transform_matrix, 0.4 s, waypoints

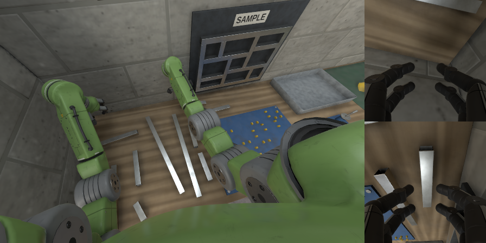R 608 -201 69, -4 -39 -92, 100 -10 0, 35, tips 18 -26 147, 18 26 146, -18 26 146, -18 -26 146. L 570 289 163, 43 13 -89, -28 96 0, 35, tips 18 25 147, 18 -25 147, -18 -25 147, -18 25 147. Base. Camera 100 -17 687, 50 -13 -85, -25 -97 0
right matrix: 0.088 0.995 -0.040 0.608 0.917 -0.097 -0.387 -0.201 -0.389 -0.003 -0.921 0.069; gripper: 0.035; thumb: 0.018 -0.026 0.147; index: 0.018 0.026 0.146; middle: -0.018 0.026 0.146; ring: -0.018 -0.026 0.146
left matrix: -0.856 -0.280 0.434 0.570 -0.249 0.960 0.129 0.289 -0.453 0.002 -0.892 0.163; gripper: 0.035; thumb: 0.018 0.025 0.147; index: 0.018 -0.025 0.147; middle: -0.018 -0.025 0.147; ring: -0.018 0.025 0.147
base: 0.000 0.000 0.000

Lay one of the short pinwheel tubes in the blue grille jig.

right matrix: 0.088 0.995 -0.038 0.609 0.918 -0.096 -0.386 -0.201 -0.388 -0.001 -0.922 0.018; thumb: 0.018 -0.024 0.147; index: 0.018 0.025 0.147; middle: -0.018 0.025 0.147; ring: -0.018 -0.025 0.147
left matrix: -0.856 -0.280 0.435 0.570 -0.249 0.960 0.128 0.289 -0.453 0.002 -0.891 0.163; thumb: 0.018 0.026 0.146; index: 0.018 -0.025 0.146; middle: -0.018 -0.025 0.146
